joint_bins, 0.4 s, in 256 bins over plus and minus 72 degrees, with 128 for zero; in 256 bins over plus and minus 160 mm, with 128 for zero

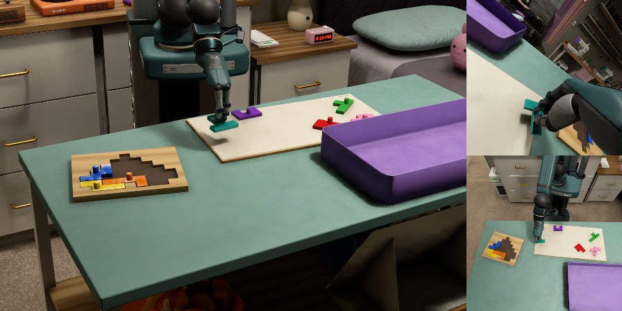R joints -1 18 112 13 0, 609 22 75, 0 0 -100, 100 1 0, 4, tips 15 36 124, 24 54 126, 7 57 125. Torso joints 485. Camera 2045 -248 712, -87 18 -45, 20 98 1

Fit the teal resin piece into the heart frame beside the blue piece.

146 143 105 137 129 0 128 129 128 128 128 128 128 128 128 128
